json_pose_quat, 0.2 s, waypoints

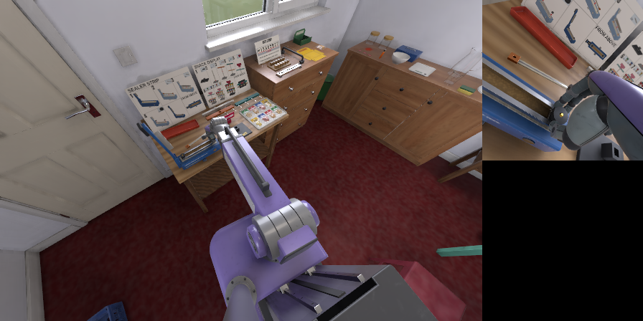R 675 26 86, -1 -1 -100, 99 16 -2, 20, tips 16 30 121, 24 65 123, 7 66 122, -8 28 65, -17 31 56. Base. Camera 19 141 831, 49 -23 -84, -43 -90 0
{"arm": {"position": [0.675, 0.026, 0.086], "rotation": [0.002, -0.649, -0.760, 0.009], "gripper": 0.020, "thumb": [0.016, 0.030, 0.121], "index": [0.024, 0.065, 0.123], "middle": [0.007, 0.066, 0.122], "ring": [-0.008, 0.028, 0.065], "little": [-0.017, 0.031, 0.056]}, "base": [0.000, 0.000, 0.000]}

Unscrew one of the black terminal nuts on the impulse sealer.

{"arm": {"position": [0.676, 0.025, 0.086], "rotation": [0.002, -0.443, -0.896, 0.001], "gripper": 0.004, "thumb": [0.016, 0.047, 0.116], "index": [0.023, 0.056, 0.121], "middle": [0.005, 0.057, 0.119], "ring": [-0.008, 0.029, 0.063], "little": [-0.017, 0.031, 0.057]}}
